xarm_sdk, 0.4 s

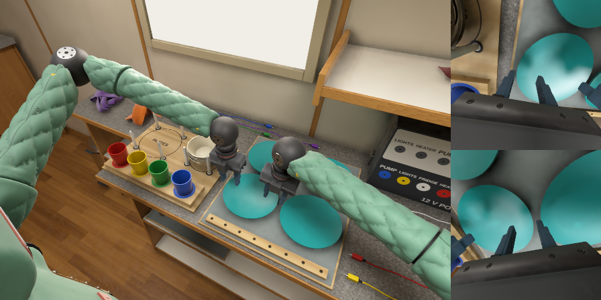R 644 -208 69, 0 9 -100, 0 -100 -9, 44. L 642 -49 69, 0 -9 -100, 0 -100 9, 44. Base. Camera 137 -334 765, 62 37 -69, 49 -87 -3
right.set_servo_cartesian([644.1, -208.4, 69.3, -174.8, -0.3, 0.2])
right.set_gripper_position(336)
left.set_servo_cartesian([642.0, -48.8, 69.5, 175.1, -0.1, -0.2])
left.set_gripper_position(342)
base.move(0.0, 0.0, 0.0)

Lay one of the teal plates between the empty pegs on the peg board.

right.set_servo_cartesian([645.1, -205.7, 69.4, -174.8, -0.3, 0.2])
left.set_servo_cartesian([642.8, -47.1, 69.0, 175.1, 0.0, -0.2])
